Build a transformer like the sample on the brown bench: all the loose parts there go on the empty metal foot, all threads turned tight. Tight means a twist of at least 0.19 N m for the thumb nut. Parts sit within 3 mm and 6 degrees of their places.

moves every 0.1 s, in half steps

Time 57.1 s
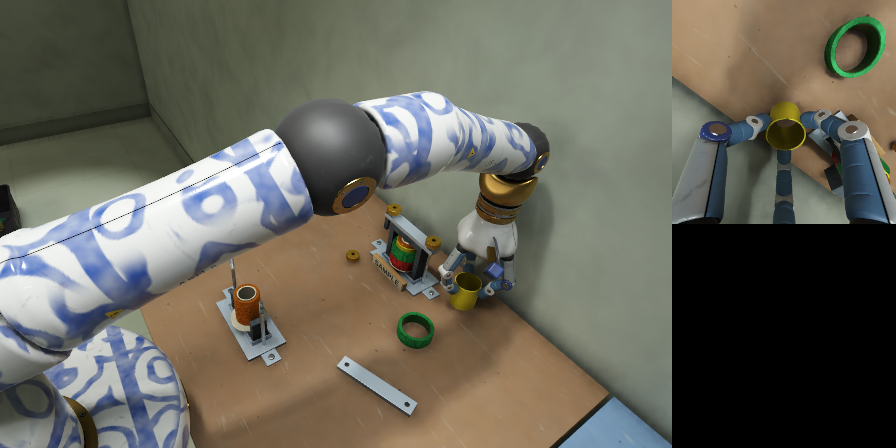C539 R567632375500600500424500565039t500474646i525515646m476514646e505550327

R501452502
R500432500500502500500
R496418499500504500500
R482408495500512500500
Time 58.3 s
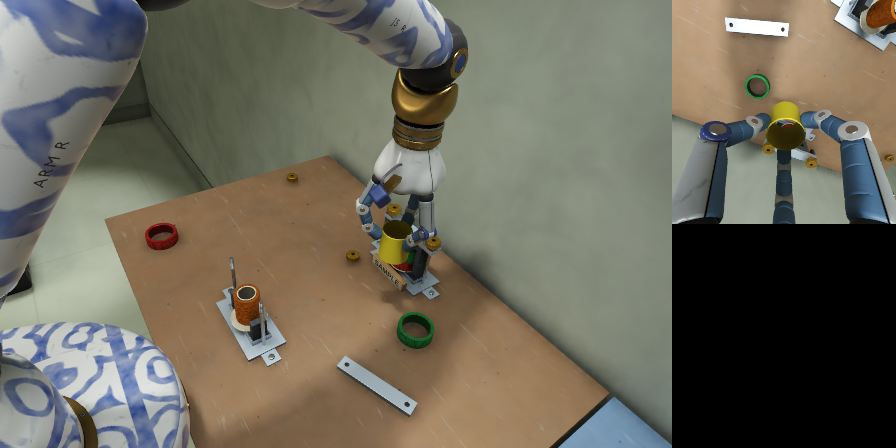C539 R528602367501600501453500588039t500474646i525515646m476514646e478508315

R393500479499524503500
R393500479499524503500
R391498480499524503500
R391498480499524503500
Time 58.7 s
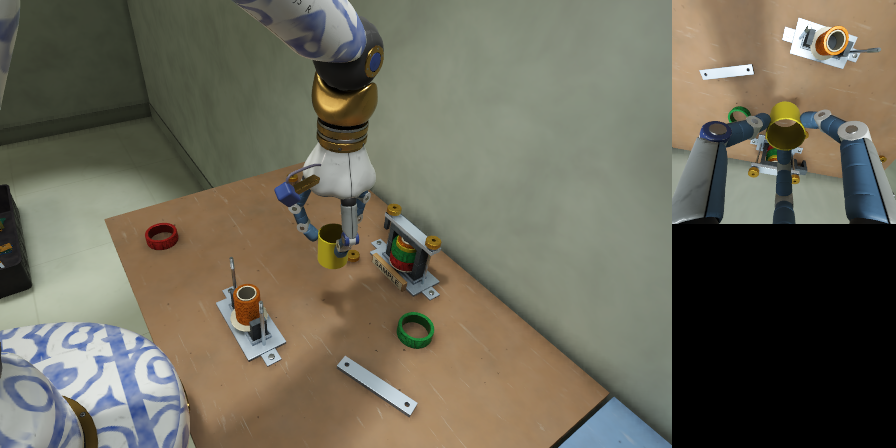C539 R506602363501600500470500595039t500474646i525515646m476514646e463498310

R391502482501524502500
R393506481500524500500
R397510480499522503500
R413518483499520503500
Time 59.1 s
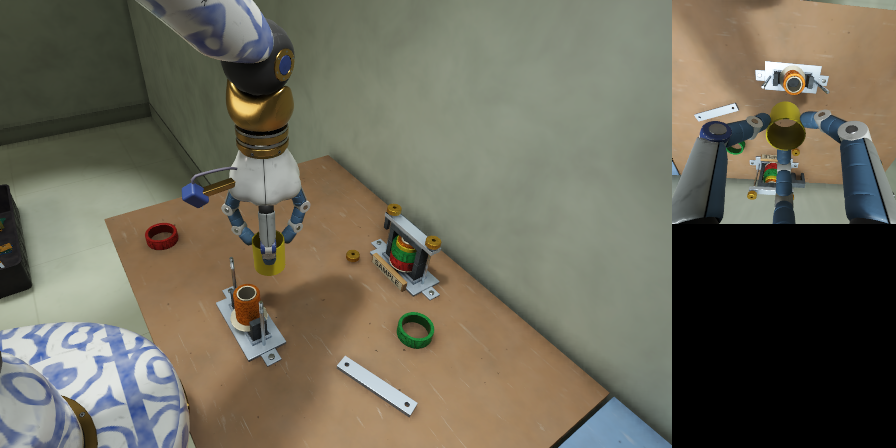C539 R484604359501600500486500599039t500474646i525515646m476514646e450493304

R436530489499516503500
R465538494501510502500
R487540498
R500530500
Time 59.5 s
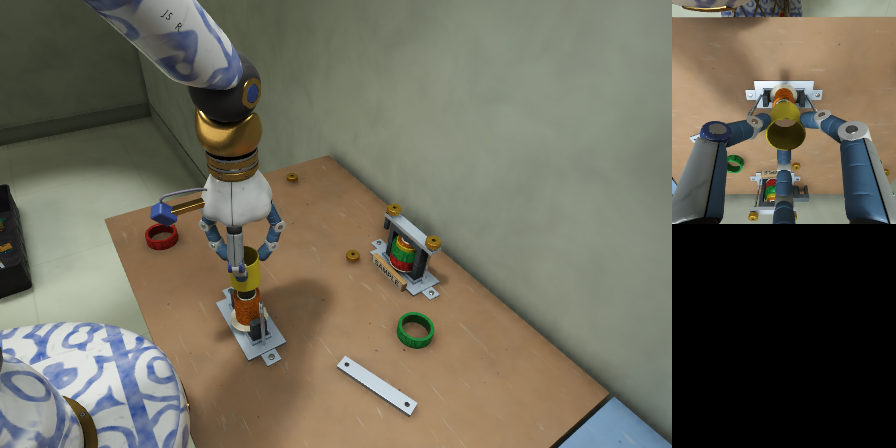C539 R477612358500600500493500600039t500474646i525515646m476514646e449493305

R500520500
R500512500
R500508500
hold
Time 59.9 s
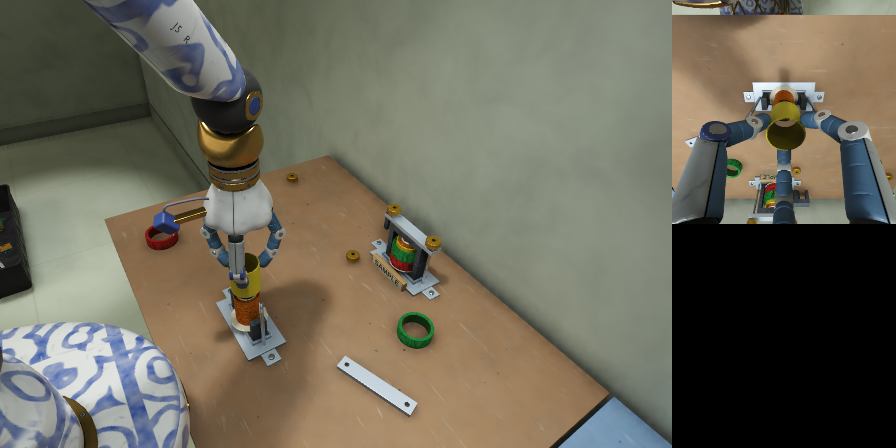C539 R477614358500600500493500600039t500474646i525515646m476514646e451494307

hold
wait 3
R501500497
R501504497498500501500
R501506497499500503500
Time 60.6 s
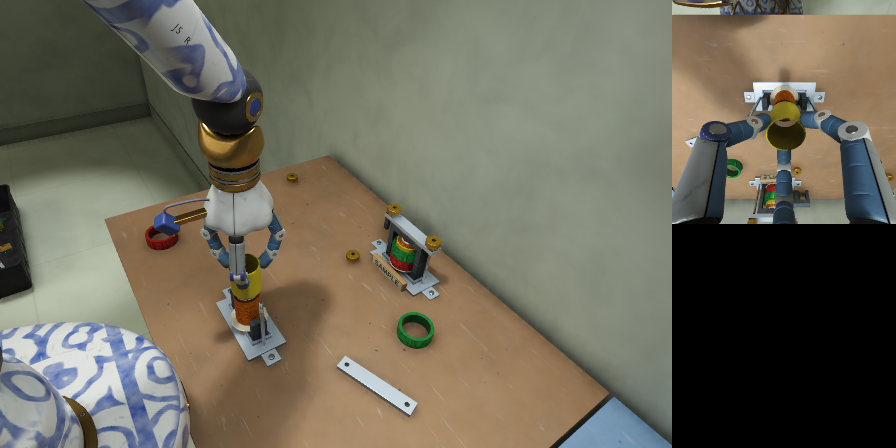C539 R477614358500600500493500600039t500474646i525515646m476514646e451494307

R501508497499500503500
R501506497
R499506498
R500508500
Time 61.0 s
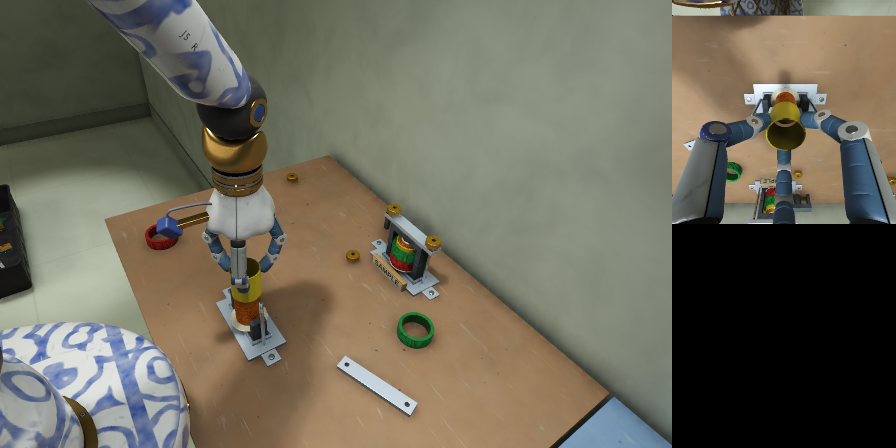C539 R477616357499600500493500600039t500474646i525515646m476514646e453494308

R500508500
R500506500
R500506500
R500506500
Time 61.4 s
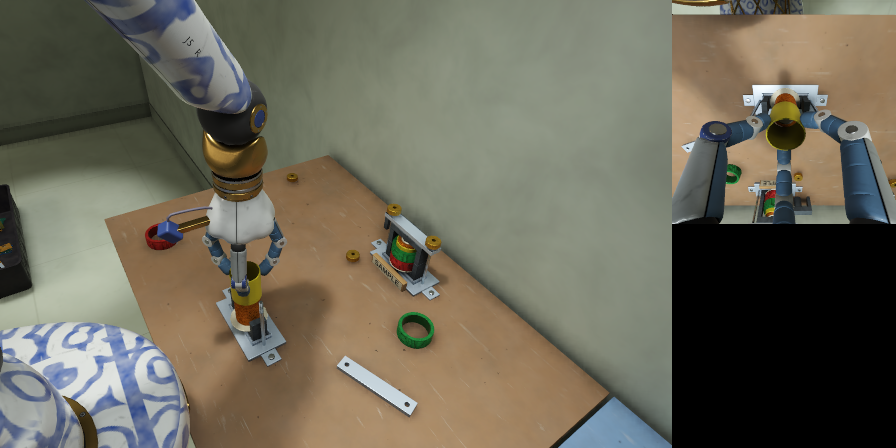C539 R477618357499600499493500600039t500474646i525515646m476514646e453495309

hold
Rt500508497m511495496
hold
hold
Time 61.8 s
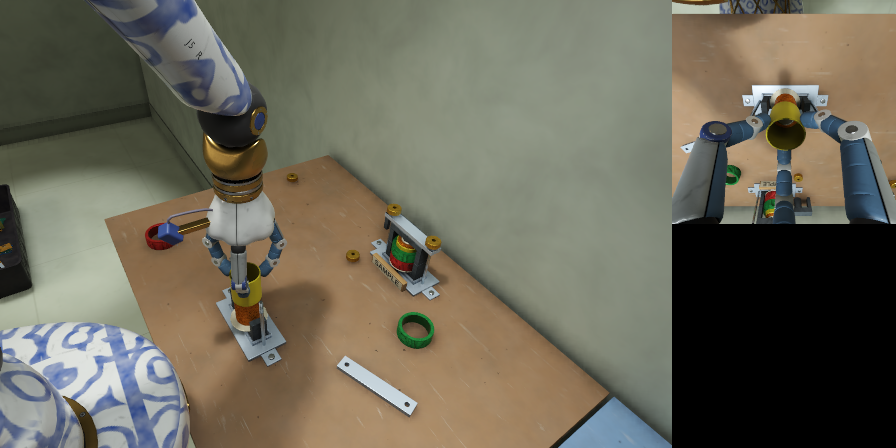C539 R477618357499600499493500600039t500474646i525515646m476514646e454495309

R500512500
R500526500
R500536500
R499538498
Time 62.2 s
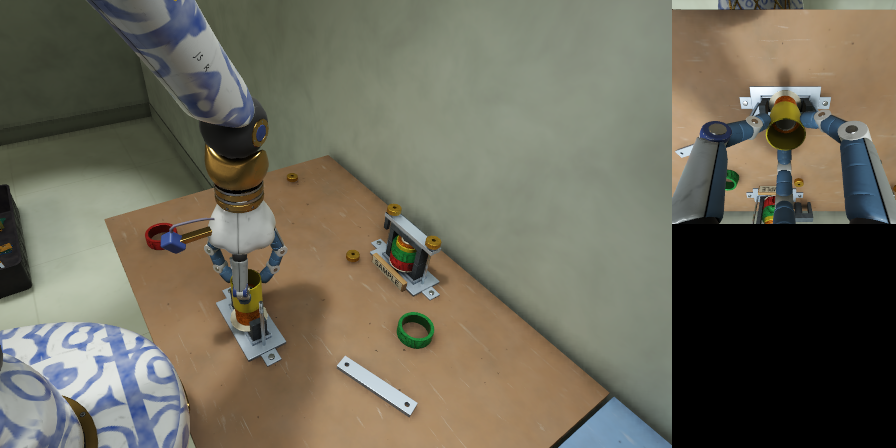C539 R477623358499600499493500600039t500474646i525515646m476514646e456497312

R499534498
R499528498
R500520500
R500514500
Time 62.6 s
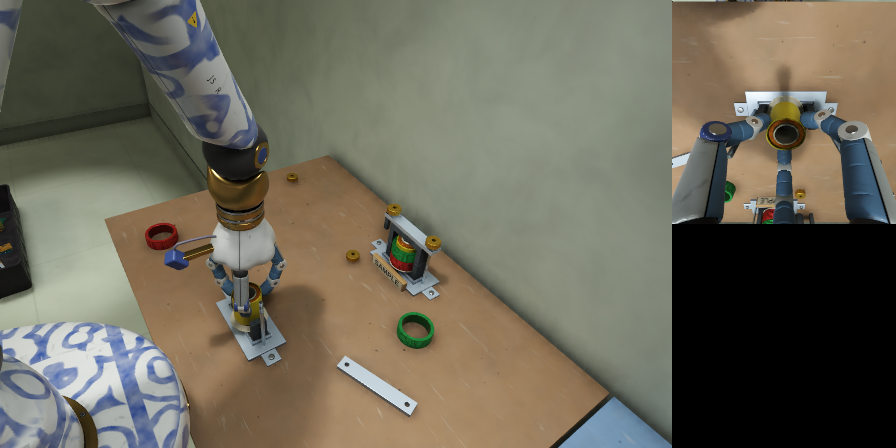C539 R477629357499600499493500600039t500474646i525515646m476514646e460499316

R500508500
R500504500
hold
hold
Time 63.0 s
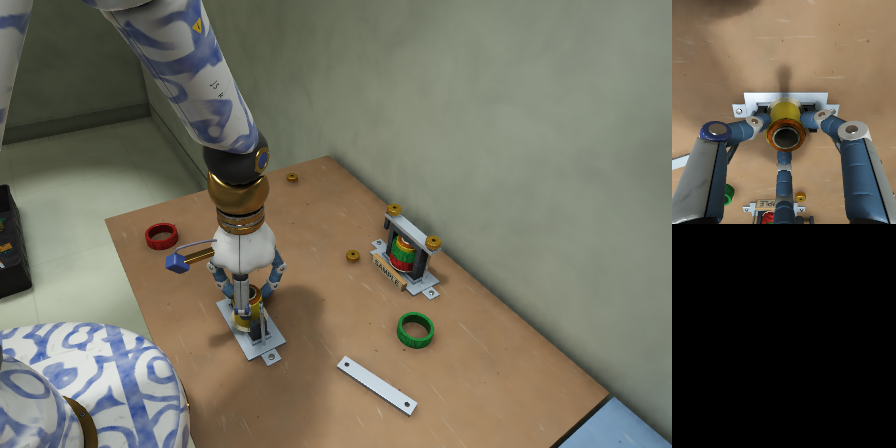C539 R477630357499600500493500600039t500474646i525515646m476514646e460500317

Ri489494496m510494496
Rt500504499i495497499m505497499
R500498500t500499500i500500501m500501500
R500496500i501500500m499501500
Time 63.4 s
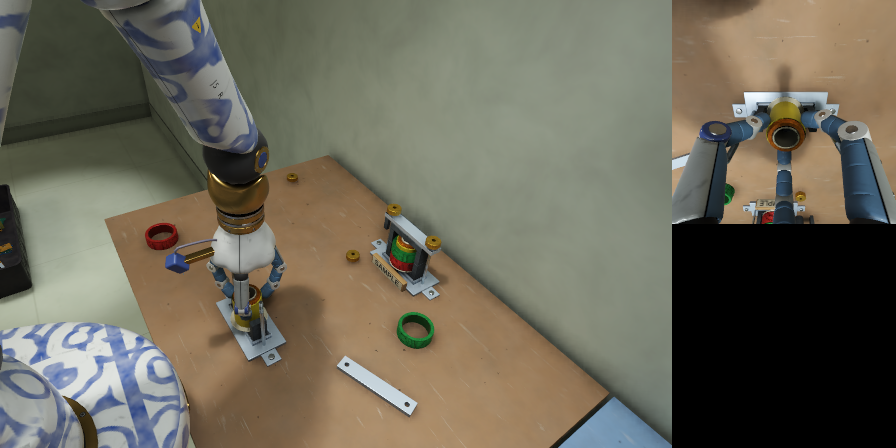C539 R477630357499600500493500600042t500473647i526515647m475515647e460500317

R500496500t500498500i501501500m499501500
R500496500t500498500i502501499m498501500
R500494500t500497500i503502500m497501500
R500490500t500493500i505503500m495502500
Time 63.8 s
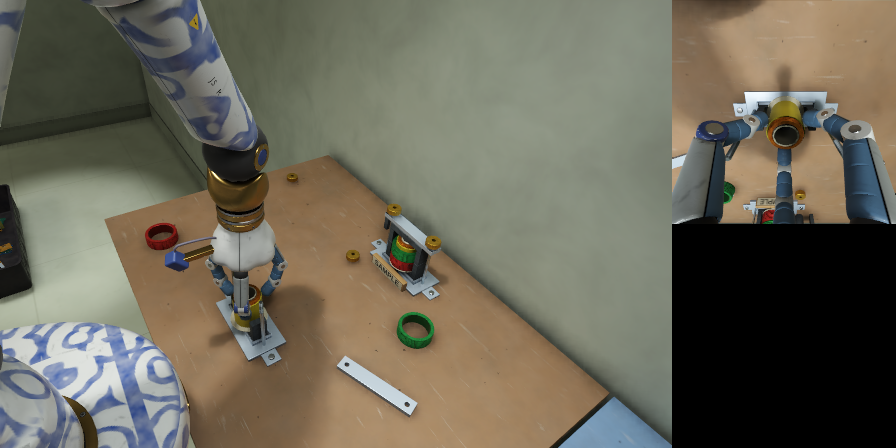C539 R477629357499600500493500600047t500470647i529517647m473516647e460499317

R500484500i503502500
R498472501i501500500
R494458506
R482446516
